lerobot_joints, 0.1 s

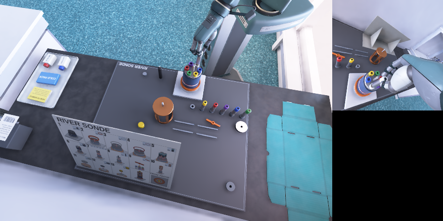R joints 68 -1 138 6 0, 229 -378 243, 0 0 -100, 37 -93 0, 10, tips 15 33 124, 24 58 125, 7 59 125. Torso joints 612. Base. Camera 621 -610 732, -35 7 -93, 25 97 -2
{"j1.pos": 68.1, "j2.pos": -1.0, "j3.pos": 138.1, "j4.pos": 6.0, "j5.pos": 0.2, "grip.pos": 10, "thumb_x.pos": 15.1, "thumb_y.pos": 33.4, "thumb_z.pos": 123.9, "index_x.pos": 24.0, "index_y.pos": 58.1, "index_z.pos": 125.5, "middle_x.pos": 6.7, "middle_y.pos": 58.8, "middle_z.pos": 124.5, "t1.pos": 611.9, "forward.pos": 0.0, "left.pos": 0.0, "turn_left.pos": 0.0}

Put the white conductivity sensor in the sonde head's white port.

{"j1.pos": 68.1, "j2.pos": -0.1, "j3.pos": 138.5, "j4.pos": 4.6, "j5.pos": 0.2, "grip.pos": 0, "thumb_x.pos": 16.1, "thumb_y.pos": 44.2, "thumb_z.pos": 120.9, "index_x.pos": 22.7, "index_y.pos": 51.6, "index_z.pos": 123.4, "middle_x.pos": 6.5, "middle_y.pos": 54.5, "middle_z.pos": 122.6, "t1.pos": 611.9, "forward.pos": 0.0, "left.pos": 0.0, "turn_left.pos": 0.0}
